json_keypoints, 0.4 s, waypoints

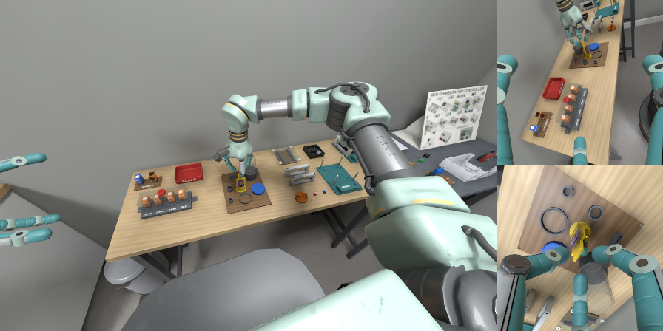R 537 -133 125, 0 0 -100, 100 -8 0, 33, tips 0 -23 147, 21 12 146, -23 13 147. L 378 277 323, 33 -85 -42, -91 -41 9, 142, tips 0 82 147, 71 -41 147, -71 -41 147. Base. Camera 103 -24 582, 68 -23 -70, -31 -95 0
{"right": {"points": [537.0, -133.5, 245.0, 510.8, -130.8, 125.0, 563.4, -135.1, 125.0], "thumb": [0.0, -22.9, 146.8], "index": [20.9, 12.3, 146.3], "middle": [-22.5, 13.3, 146.7]}, "left": {"points": [338.1, 379.0, 372.8, 304.7, 244.6, 330.5, 452.0, 310.4, 315.2], "thumb": [0.0, 82.0, 146.6], "index": [71.1, -41.1, 146.5], "middle": [-71.1, -41.1, 146.5]}, "base": [0.0, 0.0, 0.000]}

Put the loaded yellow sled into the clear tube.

{"right": {"points": [536.0, -133.7, 227.2, 514.8, -131.4, 107.2, 557.5, -135.0, 107.2], "thumb": [0.0, -22.4, 146.6], "index": [18.6, 10.5, 146.2], "middle": [-19.4, 11.3, 146.5]}, "left": {"points": [338.2, 379.0, 372.7, 304.8, 244.6, 330.3, 452.1, 310.5, 315.3]}, "base": [0.0, -0.1, 0.000]}
